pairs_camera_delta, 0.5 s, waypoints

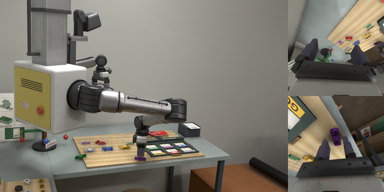R -18 309 1741, -7 98 21, -2 21 -98, 40. L -282 -57 2053, -7 97 22, 79 18 -59, 94. Base. Camera 1493, 7 -97 -22

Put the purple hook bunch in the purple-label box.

R: position x=-2 y=+22 z=+5 rotation rx=+0.1 ry=-0.1 rz=+0.0 grip=-19 | L: position x=+0 y=+0 z=+0 | base forward=+0 left=+0 turn_left=+0.0
